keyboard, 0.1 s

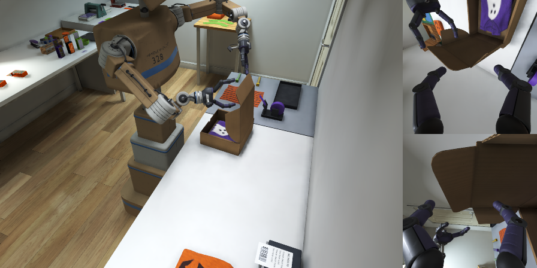R 151 655 1066, 99 -4 11, 4 100 -1, 112, tips 0 -74 139, 0 54 147. L 225 609 1243, 3 63 -77, 32 73 61, 94, tips 0 56 146, 0 -55 147. Base. Camera 947, 0 64 76, 100 0 0

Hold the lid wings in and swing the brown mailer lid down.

R> x14 thumb 0 4 1
